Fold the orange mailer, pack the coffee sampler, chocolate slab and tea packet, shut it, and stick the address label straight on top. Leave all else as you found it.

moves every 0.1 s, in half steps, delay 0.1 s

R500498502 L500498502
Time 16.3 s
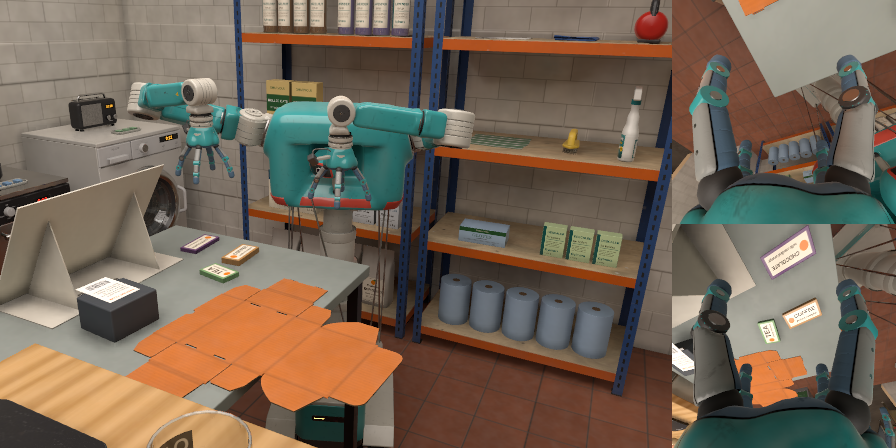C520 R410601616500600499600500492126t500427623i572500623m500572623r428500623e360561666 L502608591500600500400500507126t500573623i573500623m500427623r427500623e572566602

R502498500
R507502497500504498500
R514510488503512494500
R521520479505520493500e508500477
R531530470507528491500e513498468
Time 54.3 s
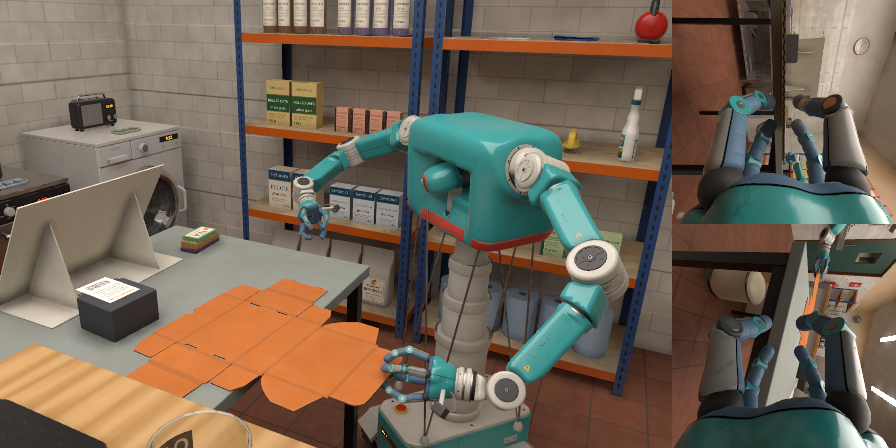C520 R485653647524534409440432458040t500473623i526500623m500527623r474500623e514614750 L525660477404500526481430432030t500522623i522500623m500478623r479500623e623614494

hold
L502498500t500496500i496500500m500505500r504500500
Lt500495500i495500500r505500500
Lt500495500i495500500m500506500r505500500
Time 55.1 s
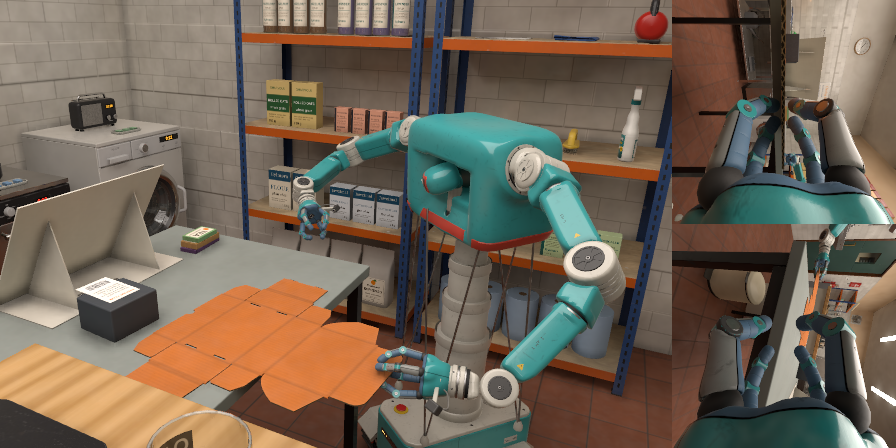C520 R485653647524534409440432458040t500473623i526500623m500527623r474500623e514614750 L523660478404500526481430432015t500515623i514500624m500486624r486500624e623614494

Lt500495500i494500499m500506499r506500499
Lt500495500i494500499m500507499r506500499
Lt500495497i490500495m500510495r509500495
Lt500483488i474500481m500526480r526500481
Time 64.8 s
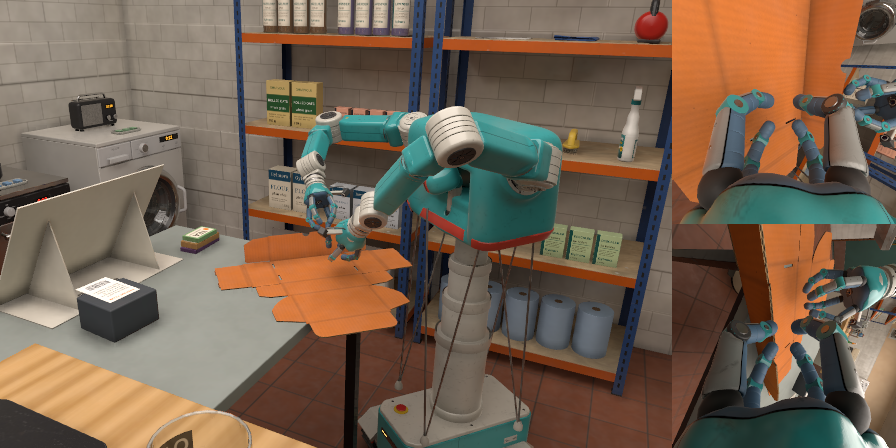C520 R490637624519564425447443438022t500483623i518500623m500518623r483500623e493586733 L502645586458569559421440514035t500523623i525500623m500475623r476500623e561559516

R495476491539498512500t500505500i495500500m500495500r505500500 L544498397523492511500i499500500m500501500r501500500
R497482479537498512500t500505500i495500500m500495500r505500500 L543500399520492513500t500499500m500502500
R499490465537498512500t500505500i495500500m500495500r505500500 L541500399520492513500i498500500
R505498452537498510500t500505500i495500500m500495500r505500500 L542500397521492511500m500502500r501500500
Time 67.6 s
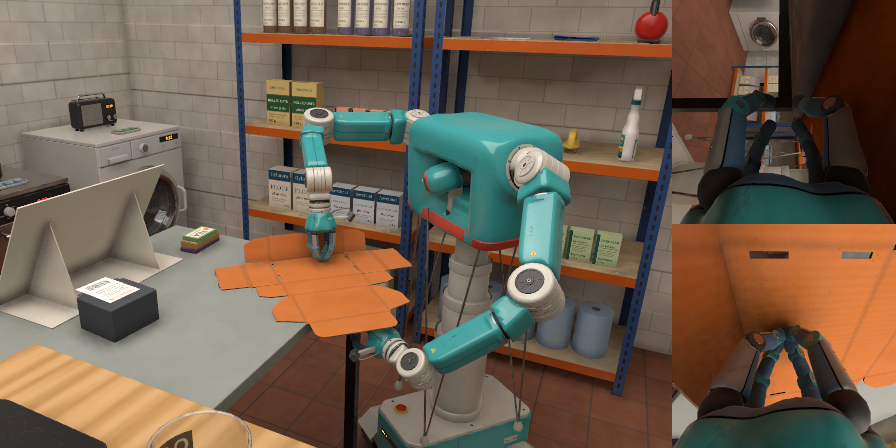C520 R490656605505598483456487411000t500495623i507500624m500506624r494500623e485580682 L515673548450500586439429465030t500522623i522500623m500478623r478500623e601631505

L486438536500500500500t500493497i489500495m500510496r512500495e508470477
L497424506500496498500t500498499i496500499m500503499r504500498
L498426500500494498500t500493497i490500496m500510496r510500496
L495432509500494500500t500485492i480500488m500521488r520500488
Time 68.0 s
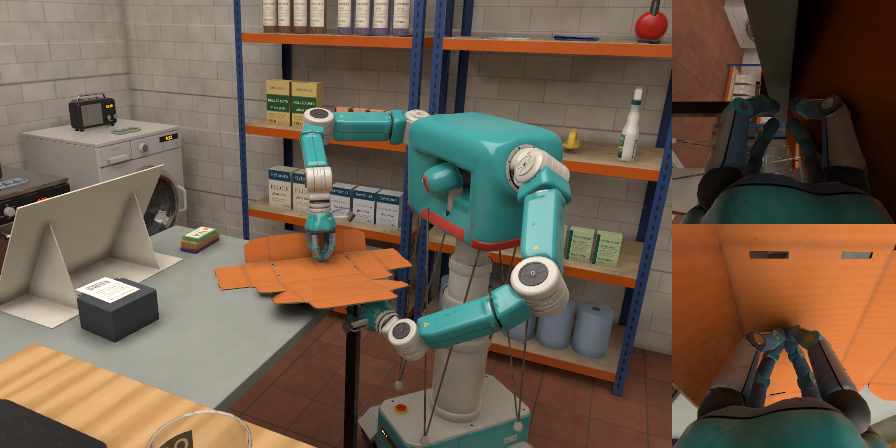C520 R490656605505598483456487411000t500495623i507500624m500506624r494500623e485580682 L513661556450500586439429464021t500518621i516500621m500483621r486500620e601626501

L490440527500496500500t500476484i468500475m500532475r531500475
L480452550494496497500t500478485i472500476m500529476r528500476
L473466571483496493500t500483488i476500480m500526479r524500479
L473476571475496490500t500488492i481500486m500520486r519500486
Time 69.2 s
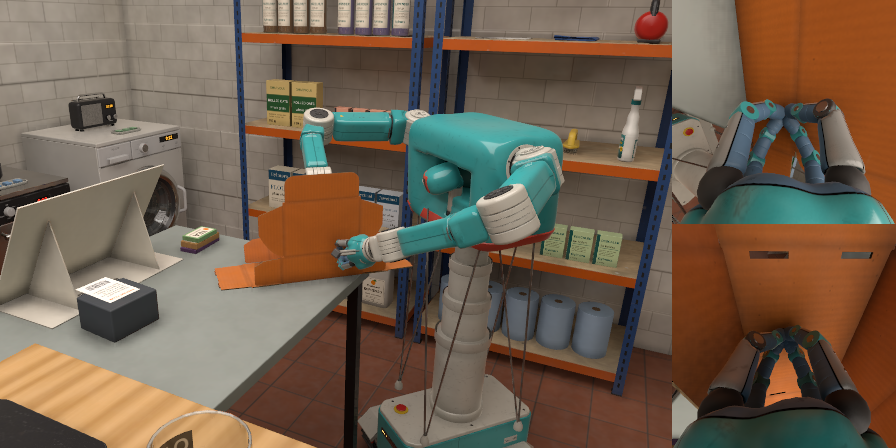C520 R490656605505598483456487411000t500495623i507500624m500506624r494500623e485580682 L504644581449550570428430498003t500508619i506500618m500492618r495500618e574580500

L485502532462504484500t500479484i472500473m500530473r528500474
L487506530462504482500
L488510528462504482500t500507505i507500506m500493505r493500506
L486520526464504482500t500505505i505500506m500495505r494500506
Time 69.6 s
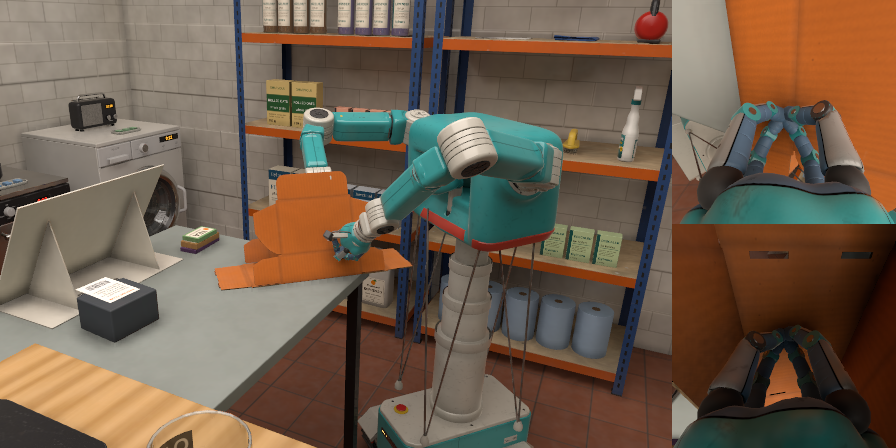C520 R490656605505598483456487411000t500495623i507500624m500506624r494500623e485580682 L502645587457570557422439515000t500507618i505500617m500493618r496500617e561560515

L486530526466504483500m500497504r496500505
L487530518474504486500t500501503i500500502r499500503
L491522509485502492500t500499502i497500501m500501502r500500502
Lt500498501i496500500r501500502
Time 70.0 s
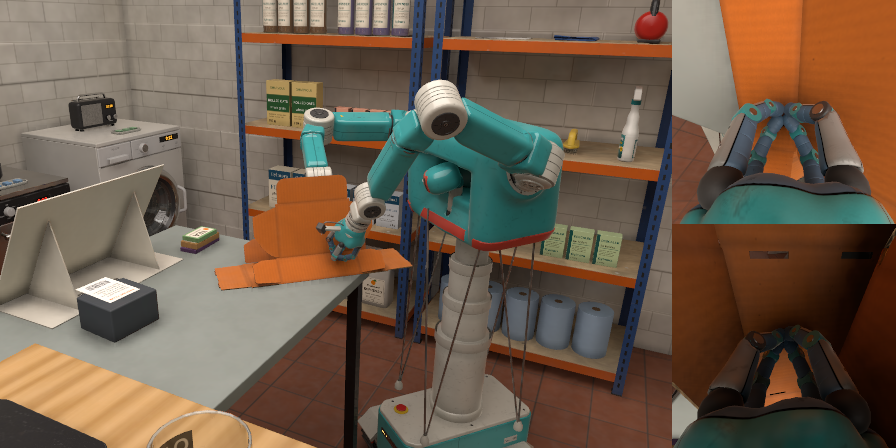C520 R490656605504598483456487411000t500495623i507500624m500506624r493500623e485580682 L501648591465584542417452529004t500509622i509500623m500491622r494500622e551545541

Lt500497501i495500500m500502502r502500502
Lt500496501i495500499m500503501r503500501
Lm500504501
Lt500495499m500505500
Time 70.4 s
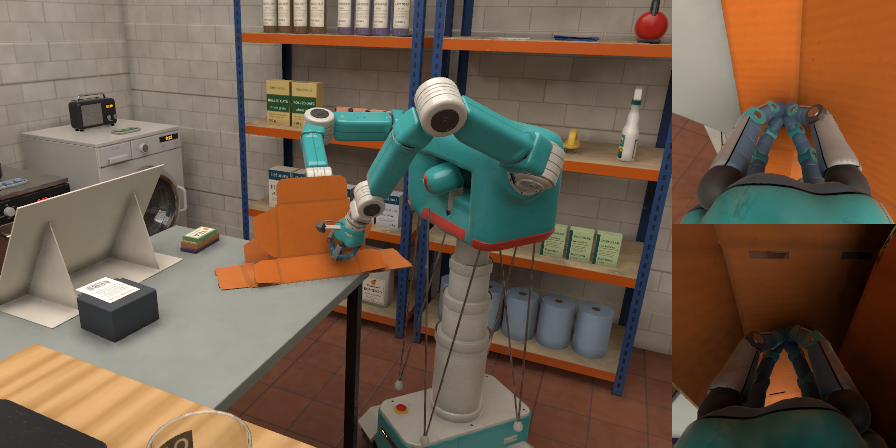C520 R490656605504598483456487411000t500495623i507500624m500506624r494500623e485580682 L501648591466584541417452529002t500508624i508500625m500492624r495500623e551545541

Lt500493496i488500494m500508495r508500495
L496516499506500501500t500494497i490500495m500507496r507500496
L502506488519498507500t500499498i497500497m500501498r501500498
L505494479527496512500t500505499i505500499m500496500r494500500
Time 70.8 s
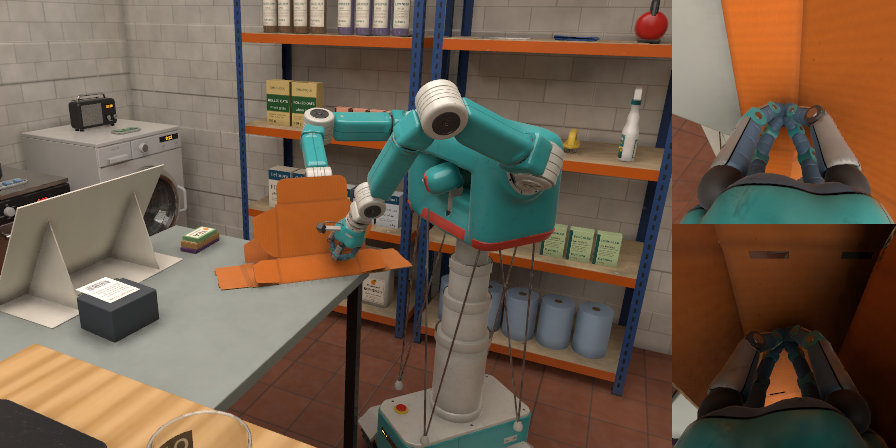C520 R490656605505598483456487411000t500495623i507500624m500506624r494500623e485580682 L501648590463581546418448525002t500508624i507500624m500492623r494500623e553548534

L508486475528496514500t500506499i507500499m500494500r491500500
L508484475530498515500t500506500
L506490471532498513500t500505500r493500501
L507498469532498513500t500502500r494500502
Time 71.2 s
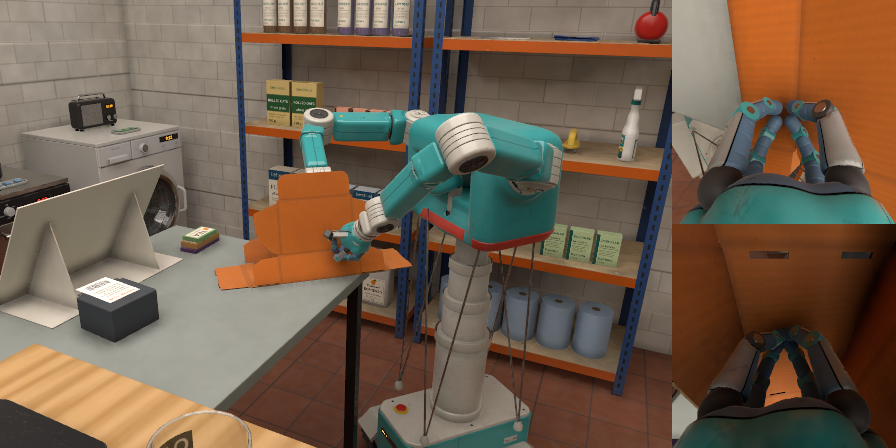C520 R490656605505598483456487411000t500495623i507500624m500506624r494500623e485580682 L503645585455567560423437512013t500514623i512500623m500487623r489500622e561558516

L508500471530498513500m500499500r495500502
L508502471530498513500t500499500i501500500
L508504471532498513500r496500501
L508508471532498513500r497500501
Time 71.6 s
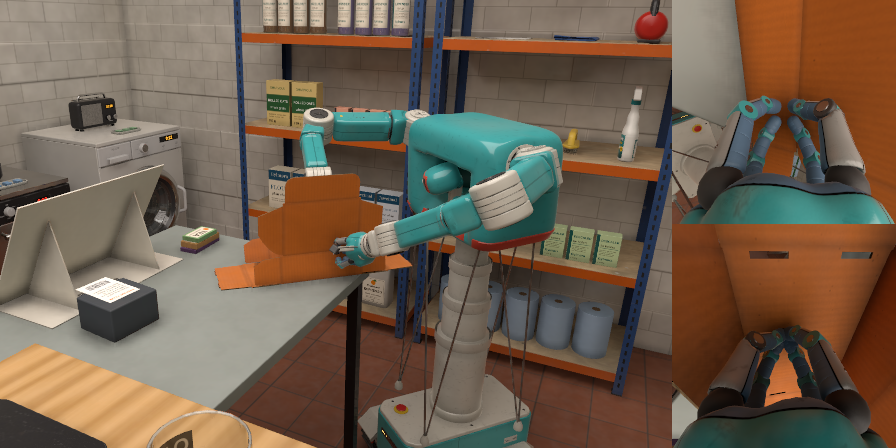C520 R490656605505598483456487411000t500495623i507500624m500506624r494500623e485580682 L505645579448544573430429494015t500514623i514500623m500486623r485500623e580588497

L508510471533500511500e571612486
L514510460531500511500r500500501e572592493
L527506441527498510500r501500500
R502514502t500508495i487500492m500487492r513500493 L539504429519498507500r502500499
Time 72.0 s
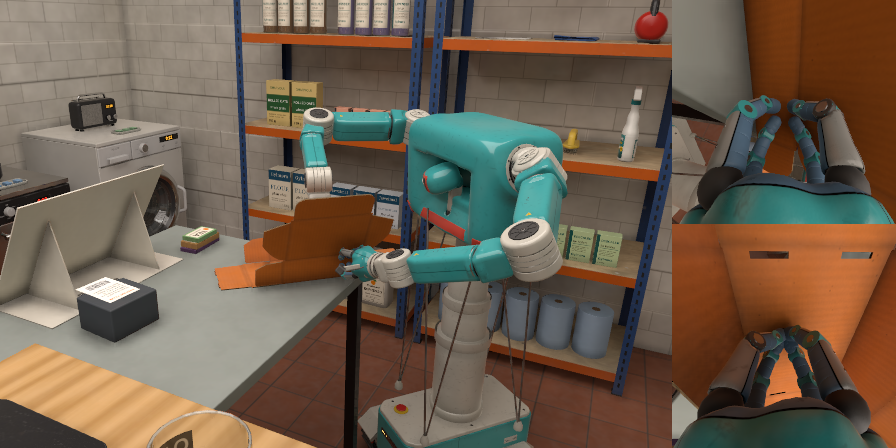C520 R490656605505598483456487411000t500495623i507500624m500506624r494500623e485580682 L509646570445524580436427478015t500514623i514500623m500486623r484500624e596607494

R502498502t500497498i499500496m500500496r501500497 L542500425512498504500r502500499
R502474502t500485500i513500499m500514499r487500500 L539494427502498502500
R502442500t500483500i517500500m500518500r482500500 L541488427492496499500
R502420500t500485501i515500501 L543486428484494496500
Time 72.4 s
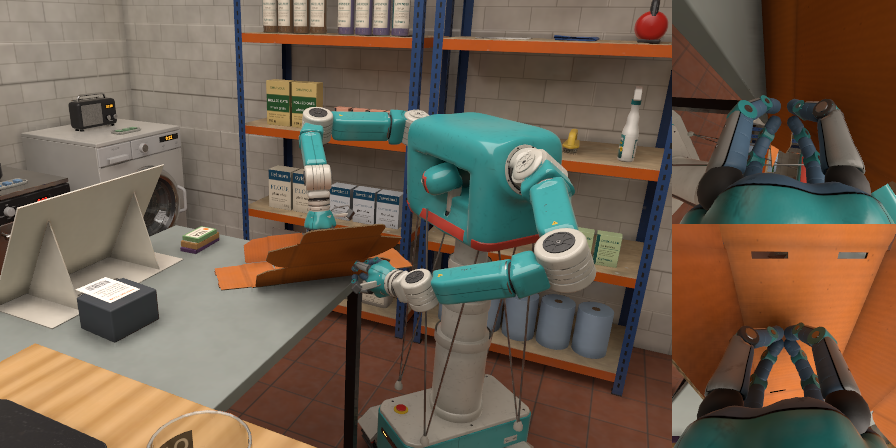C520 R490652605506598484455488411012t500486623i512500622m500512622r488500623e485579682 L516646555444520580437426474015t500514623i514500623m500486623r485500623e607607492

R500420502t500492500 L543486428481494495500
R491434507e503464509 L538486435481496495500
R480458513e502472512 L530488448484498496500
R462480523502500500500e499492520 L530488448484496496500
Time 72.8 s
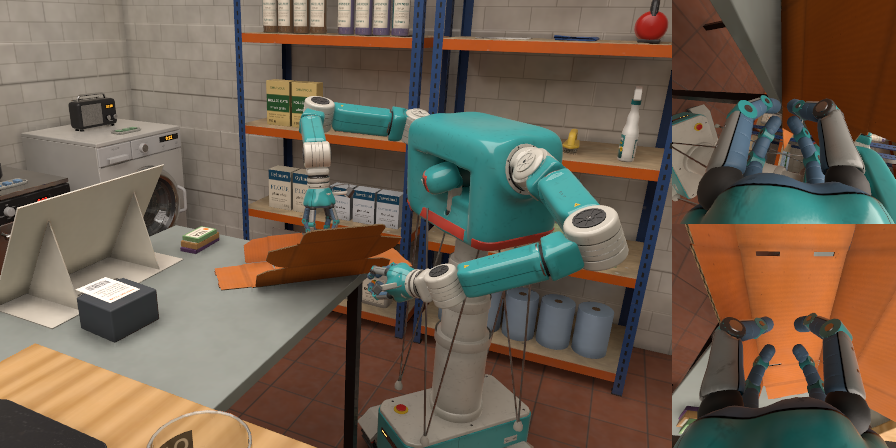C520 R488637606505598483456487411036t500475623i524500623m500524623r475500623e485569686 L525643539442534574435426483015t500514623i514500623m500486623r485500623e619592489

R442498534e496510528 L538488435481494495500
R429502542e495510532 L544484422477494494500
R426508546 L549484418477494494500
R442506536502500502500 L538486435482496495500
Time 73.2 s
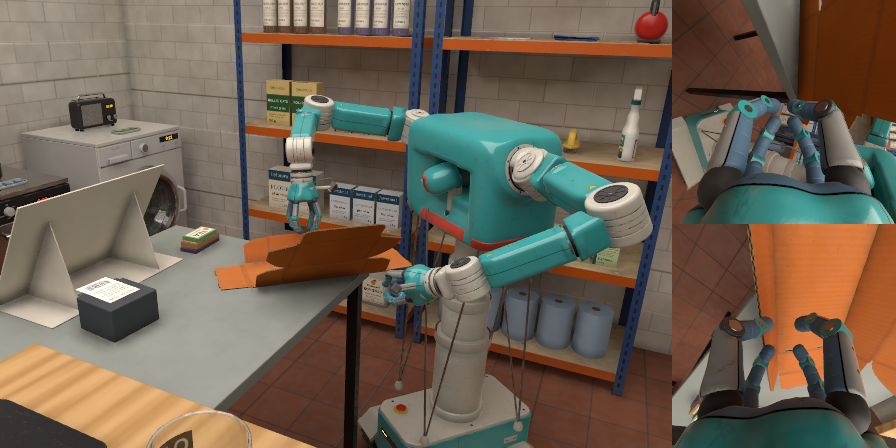C520 R476637613506599484455489411036t500475623i525500623m500524623r475500623e484571691 L532641525440545566433426491015t500514623i514500623m500486623r485500623e626583489

R473504518 L519494468
R493498503 L503498492498500500500
hold
hold
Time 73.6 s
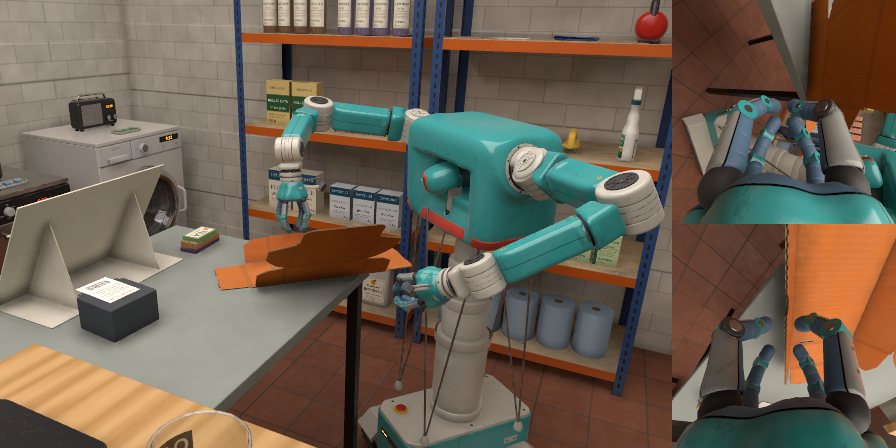C520 R470638617505599485456489411036t500475623i525500623m500524623r475500623e484572694 L536640519440550563432427494015t500514623i514500623m500486623r485500623e630578490

L502498502
hold
R502498498
hold
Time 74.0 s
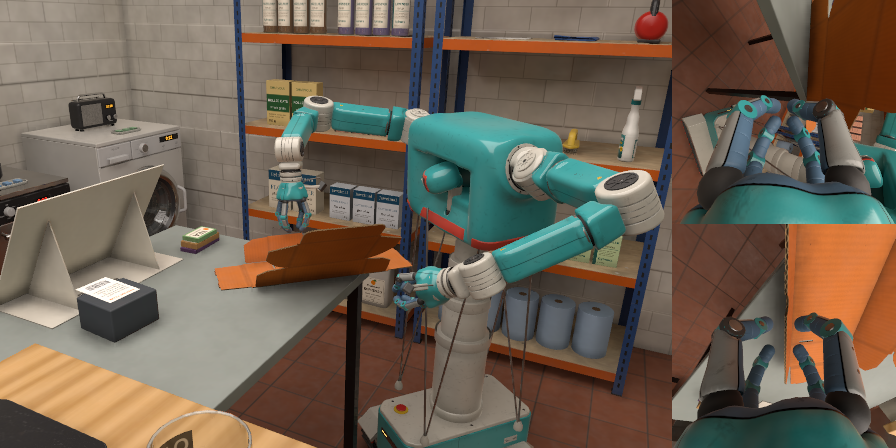C520 R470638617505599485456489411036t500475623i525500623m500524623r475500623e484572694 L536640519440550563432426494015t500514623i514500623m500486623r485500623e630578490

hold
R502498500
hold
Lt500501500i501500500m500499500
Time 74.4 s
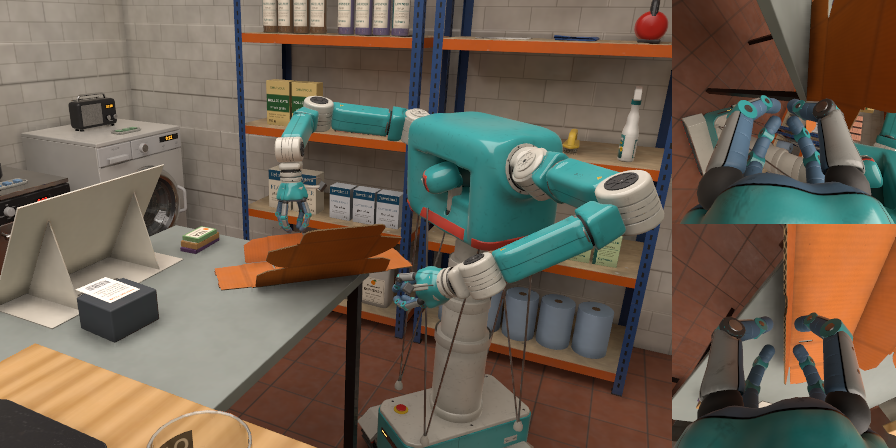C520 R470638617505599485456489411036t500475623i525500623m500524623r475500623e484572694 L536640519440550563432427494015t500514623i514500623m500486623r485500623e630578490

Lt500514505i514500505m500486505r486500505
Lt500546504i546500504m500454504r454500504
Lt500568492i572500490m500426489r428500490
Lt500570475i572500474m500428475r428500475
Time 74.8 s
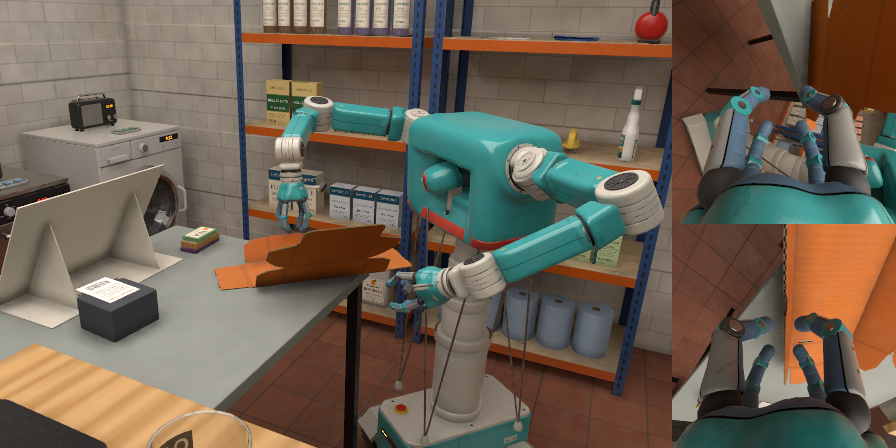C520 R470638616505599485456489411036t500475623i525500623m500524623r475500623e484572694 L536640519440550563432427494099t500557628i555500629m500445629r445500629e630578490

Lt500547472i550500470m500450470r449500470
Lt500523480i525500478
hold
hold
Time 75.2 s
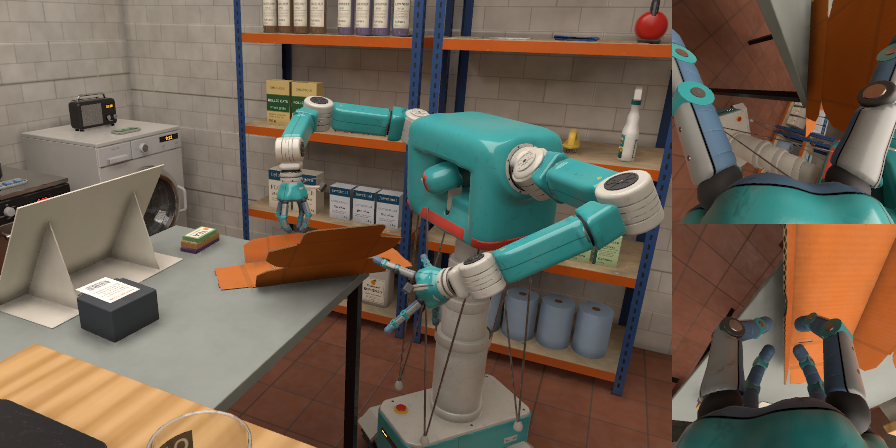C520 R470638617505599485456489411036t500475623i525500623m500524623r475500623e484572694 L536640519440550563432427494126t500604601i601500604m500398603r397500602e630578490

R505520495 Lt500498502i501500500m500502502r504500504
R506542487 Lt500489509i492500507m500511509r512500511
R507554483502500500500 Lt500490508i490500508m500510508r511500509
R506548485 Lt500495503i488500509m500506504r505500503
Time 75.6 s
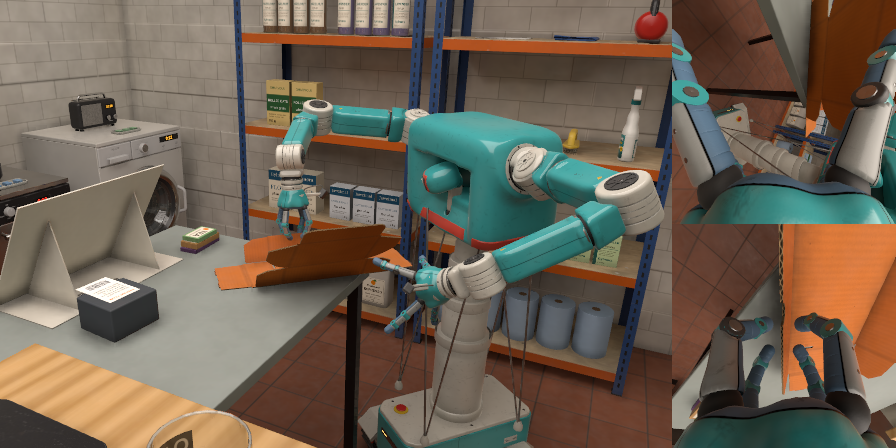C520 R471644615505599486456489411036t500475623i525500623m500524623r475500623e484575692 L536640519440550563432427494126t500594610i598500607m500404609r405500610e630578490

R505528491 Li488500508m500500499r499500498
Lt500501497i489500508m500498497
Lt500494503i491500506m500485486r485500486
Rt500504500i495500500m500495500r505500500 Lt500493506i487500508
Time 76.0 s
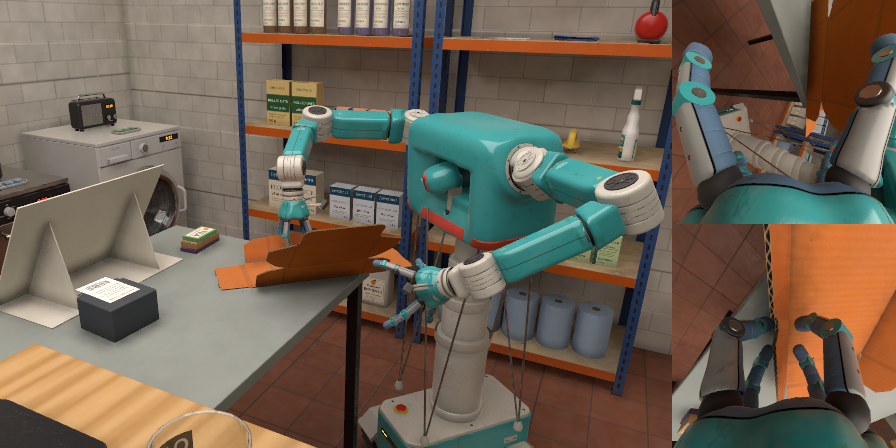C520 R471650613505599486456490411036t500475623i525500623m500524623r475500623e484579689 L536640519440550563432427494126t500592610i584500617m500410614r409500613e630578490

Rt500512500i489500500m500489500r512500500 Lt500487509i486500506
Rt500508497i487500495m500487495r513500495 Lt500487508i486500504
Rt500502499i497500499m500496499r503500499 Lt500486507i488500502
Rt500503499i495500498m500495498r505500498 Lt500490504i488500500
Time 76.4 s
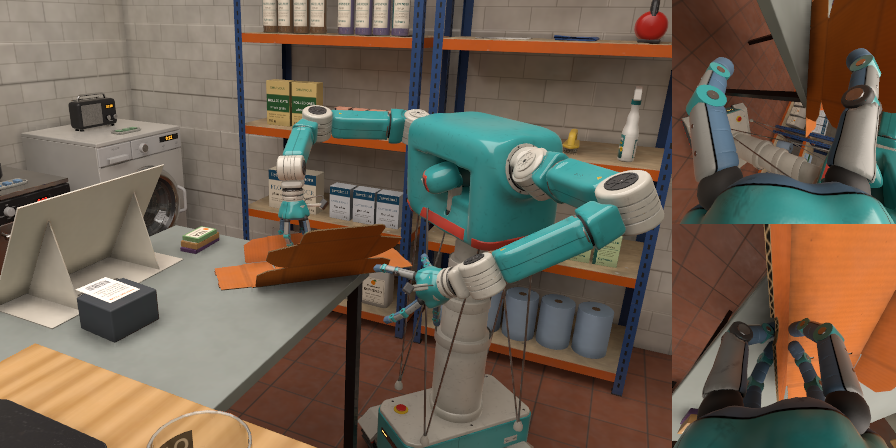C520 R471650613505599486456490411017t500484621i514500621m500514621r486500621e484579689 L536640519440550563432427494126t500576621i566500624m500398602r398500602e630578490

Rt500515494i481500490m500481490r519500490 Li489500500
Rt500500501i500500501m500500501r500500501 Lt500497500i489500499
Rt500500499i498500499m500498499r502500499 Lt500499500i489500500
Rt500507495i487500492m500487491r514500491 Li488500500
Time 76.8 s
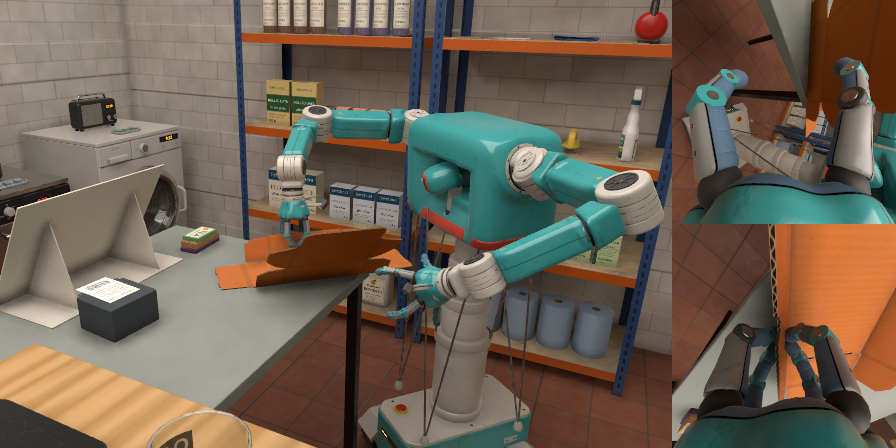C520 R471650613505599486456490411010t500487621i510500620m500510621r489500621e484579689 L536640519440550563432427494126t500569623i553500623m500397602r398500602e630578490

R502498500t500517488i476500482m500476481r525500481 Lt500502500i495500500
Rt500517489i476500481m500475481r526500480 Lt500512495i495500500
Ri475500480m500475480r526500479 Lt500507498i495500500m500502502r501500502
Ri475500479m500475479 Lt500491503i478500496m500512511r512500511
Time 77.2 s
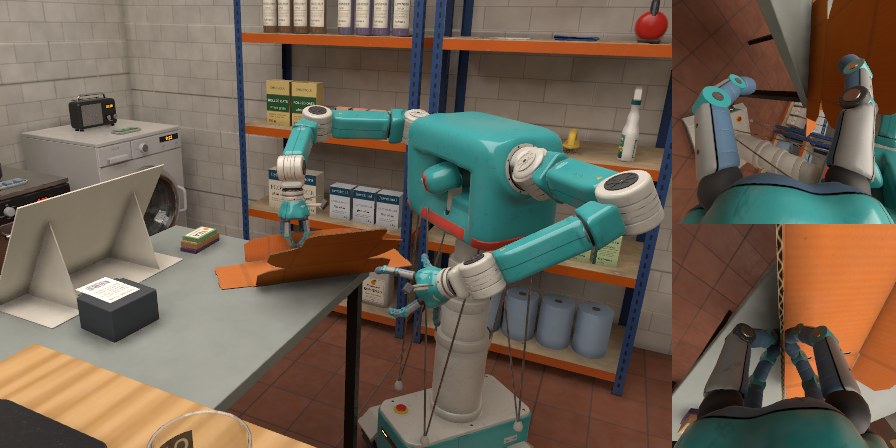C520 R471650613505599486455490411003t500492619i507500619m500508619r491500619e484579689 L536640519440550563432427494126t500578620i545500623m500398603r398500602e630578490

Rt500514490i476500480 Lt500495503i498500500m500505505r505500505
Rt500514491i477500481m500476481r525500480 Lt500493501m500505503r511500507
Rt500513491 Lt500497500m500500499r510500506
Lm500500498r510500506
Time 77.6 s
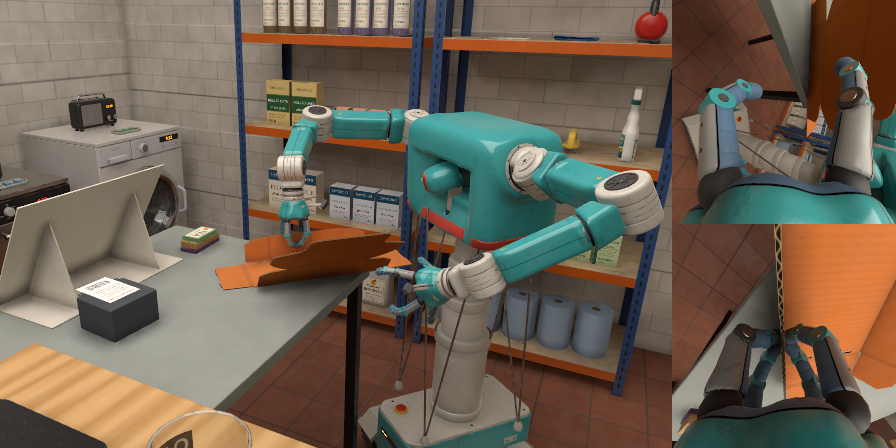C520 R471650613505599486456490411003t500492619i507500619m500508619r491500619e484579689 L536640519440550563432427494126t500569623i540500623m500408612r408500611e630578490

Ri478500482m500477481r524500481 Lm500498497r510500507
Lt500498500m500501499r512500508
Lt500496499m500508504r512500507
R500496502t500512492i478501483m500477482r524501482 Lt500492500m500510507r513500505
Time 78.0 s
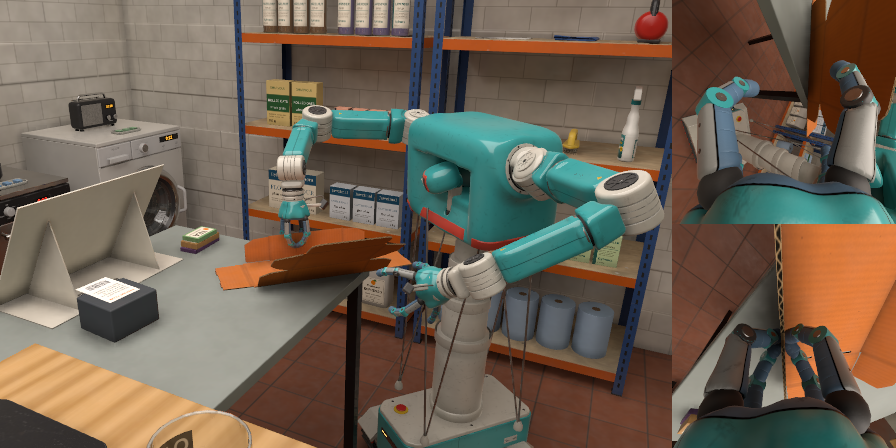C520 R471650613505599486456490411003t500492619i507500619m500508619r491500619e484579689 L536640519440550563432427494126t500566624i543500623m500409612r421500619e630578490

Lt500492500m500511507r512500503
Lt500493500m500512508r511500501
Lm500513506r513500500
Ri479501483r523501482 Lt500496500m500512504r512500500
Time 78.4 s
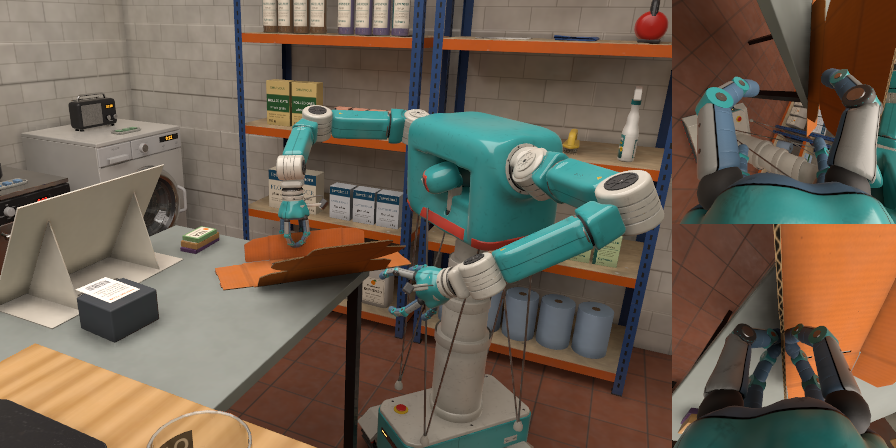C520 R471650613505599486456490411003t500492619i507500619m500508619r491500619e484579689 L536640519440550563432427494120t500556623i543500623m500422621r436500623e630578490

Ri479501483r523501482 Lt500496500m500512502r512500500
Ri479501483r523501482 Lt500495500m500513500r512500500
Ri479501483r523501482 Lt500495500m500511500r512500500
Ri479501483r523501482 Lt500494500m500511500r505500500
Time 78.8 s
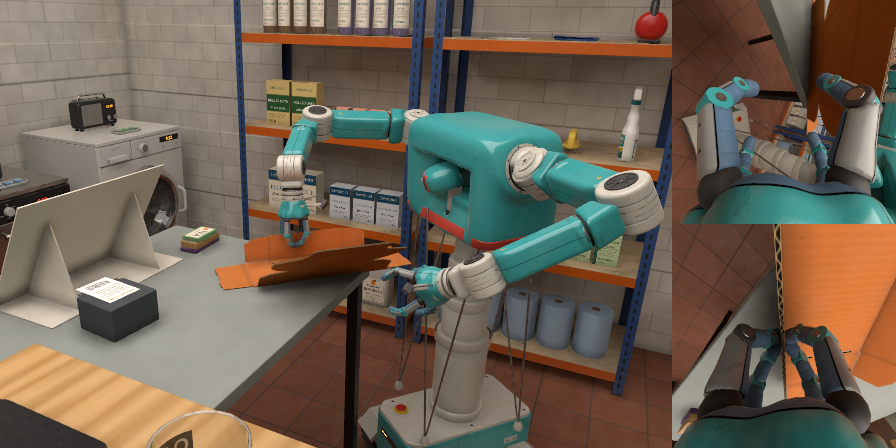C520 R471650613505599486456490411003t500492619i507500619m500508619r491500619e484579689 L536640519440550563432427494099t500551623i543500623m500439623r451500623e630578490

Ri479501483r523501482 Lt500494500m500511500r504500500
Ri479502483r523502482 Lt500495500m500511500
R504498503500506500500i479502483r523502482 L494496499503496496500t500501500m500510500
R508498503500518500500t500511493i479502483r523502482e500492502 L478492497510492487500t500498500m500505500
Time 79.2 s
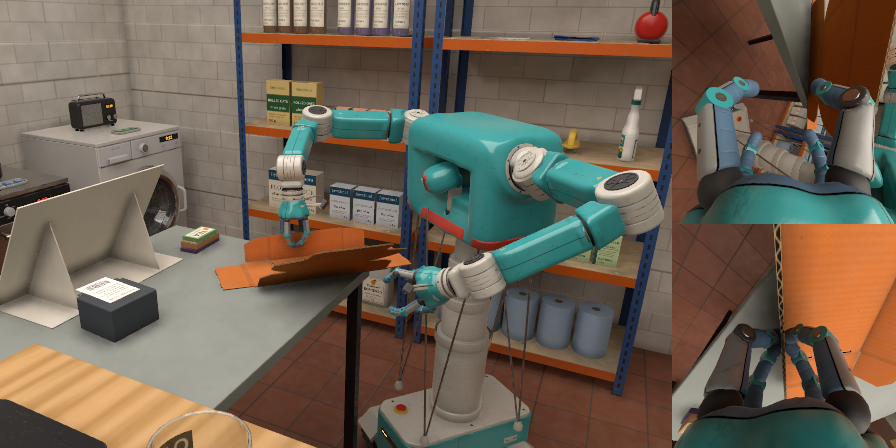C520 R471650613505599486455490411003t500492619i507500619m500508619r491500619e484579689 L535640519440550563432427494079t500545623i543500623m500452623r456500623e630578490

R510498503502528500500i479502483r523502482e500488500 L466490495515488482500t500496499i495500499m500505499r506500499
R511498506502530500500i479502484r523502483e500490502 L460488494517486478500t500484497i479500495m500520496r522500495
R511496506500530500500i479502484m499478483r523502483e501488508 L460488494517484478500t500499500i501500500m500501500r499500500
R511496506500532500500i479502484r523502483e501490508 L460486494517484478500t500504501i507500501
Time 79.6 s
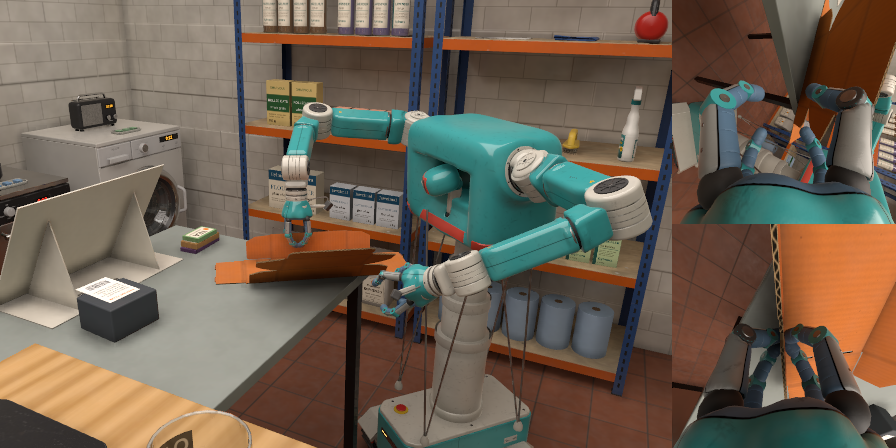C520 R473649614501599485437490423003t500491619i507500619m500508619r491500619e484576690 L527638517441552562423440477057t500536622i532500621m500465622r468500621e624580489

R514498504500530500500i480502484r523502483 L462488494517486478500r489500502
R514500502500526500500i480502484r523502483 L462490494517486478500
R512496500500524500500t500511493i480502484r522502483 L460488494515486480500
R514498502502524500500i480502484r522502483 L462488494515486478500
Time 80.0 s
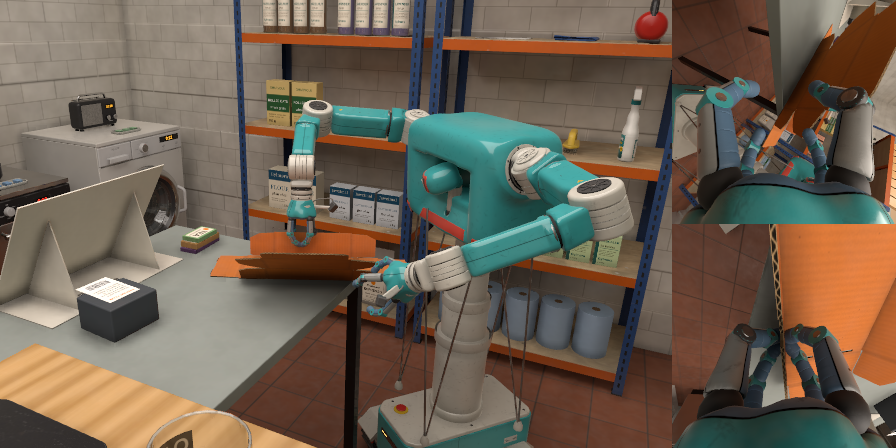C520 R475650614499599485424489436003t500491619i507500619m500508619r491500619e484575691 L519637516443553563418455464072t500543623i542500623m500457623r457500623e617581488

R514498502502524500500i480502484r522502483 L462488494517486478500
R512498500500524500500i480502485m499479484r522502484 L462488494517486478500
R512496498500524500500i480503485m499479484r522502484 L462488494517486478500
R514496498500522500500i480503485m499479484r522503484 L462488494517486478500
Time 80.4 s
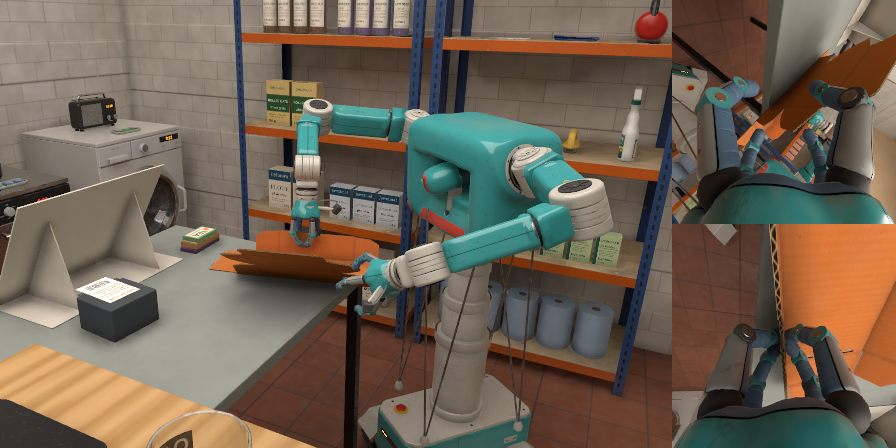C520 R478650614496599486412490453003t500491619i507500619m500508619r491500619e484574690 L510634515446554564417477449072t500543623i543500623m500457623r457500623e607581489

R515498496500522500500i480503484m499478483r522503483 L460488494517484480500
R515498496500524500500t500510494i480503485m499478483r522503484 L460488494515484480500
R515496496500524500500i480503485m499479484r522503484 L462488494515486478500
R515498496500522500500i480503485m499479484r522503484e502492486 L462488494517486478500
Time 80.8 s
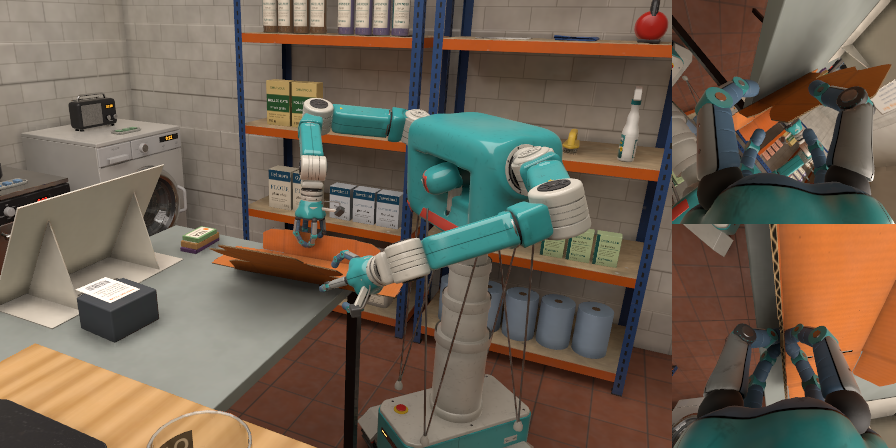C520 R480650613494599487406489466003t500491619i507500619m500508619r491500619e484574689 L502633513447555564421494440072t500543623i543500623m500457623r457500623e600581490

R515498496502522500500i480503485m499478483r522503484 L462488494517486478500
R515498494502524500500i480503485m499478483r522503484 L462490494517486478500
R513498492500524500500i480503485m499478483r522503484 L462490494517486480500
R514496490500522500500i481503485m499479484r522503484 L460488494515484480500
